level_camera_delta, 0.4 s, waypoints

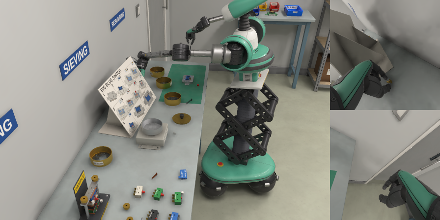R 174 824 2250, -5 99 14, -74 -13 66, 7, tips 15 31 125, 15 63 126, 6 44 74, -10 40 66, -21 39 59. L -210 937 1715, -4 99 -11, 32 12 94, 5, tips 15 -33 124, 15 -62 125, 6 -44 74, -10 -40 66, -22 -39 59. Base. Camera 953, -1 54 84, 100 2 0

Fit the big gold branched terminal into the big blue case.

R499500500500500500499t500500500i500500499m500500500r500500499l500500500 L498498500500500499495t500496500i500504500m500500499r500499499l500500500 B500500500
